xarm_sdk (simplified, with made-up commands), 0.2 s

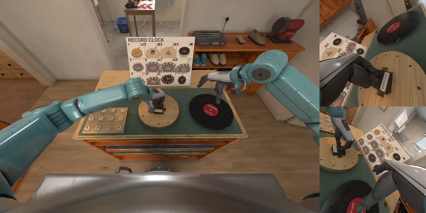R 464 -230 176, 0 0 -100, 86 51 0, 96, tips 15 -12 123, 21 106 124, 4 106 125. L 468 8 72, 3 1 -100, -72 69 -2, 0, tips 15 -39 124, 24 -52 126, 6 -50 125. Base. Head 0 55. Camera 121 0 551, 57 0 -82, 0 -100 0
right.set_servo_cartesian([463.6, -230.2, 176.3, 179.9, 0.1, 120.4])
right.set_gripper_position(850)
right.move_thumb(15.0, -12.0, 123.1)
right.move_index(21.2, 105.6, 124.2)
right.move_middle(4.1, 106.3, 125.3)
left.set_servo_cartesian([468.0, 8.2, 71.8, -178.9, 1.5, -133.7])
left.set_gripper_position(0)
left.move_thumb(15.0, -39.0, 124.0)
left.move_index(24.4, -52.1, 125.6)
left.move_middle(6.2, -49.6, 125.1)
base.move(0.0, 0.0, 0.0)
head.move(-0.1, 54.9)

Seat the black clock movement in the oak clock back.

right.set_servo_cartesian([463.5, -230.4, 176.0, 179.9, 0.1, 120.4])
right.move_index(21.2, 105.6, 124.3)
left.set_servo_cartesian([467.7, 7.9, 72.7, -178.0, 2.6, -129.2])
left.set_gripper_position(1)
left.move_thumb(16.2, -42.4, 122.7)
left.move_index(23.7, -49.6, 124.7)
left.move_middle(6.1, -48.9, 124.8)
head.move(-0.2, 55.0)
